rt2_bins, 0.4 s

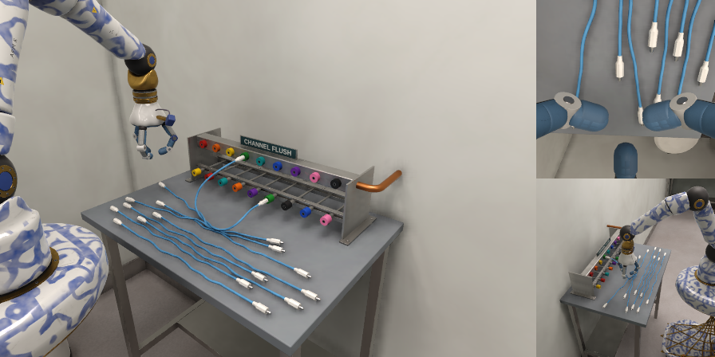R 484 184 163, 1 2 -100, -89 47 1, 28, tips 0 -22 132, 19 11 133, -19 11 133. Base. Camera -45 -648 511, 71 58 -41, 63 -78 0

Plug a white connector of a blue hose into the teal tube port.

0 122 148 96 127 129 186 204 128 128 128 128 128 128 128 128 128 128 128 128
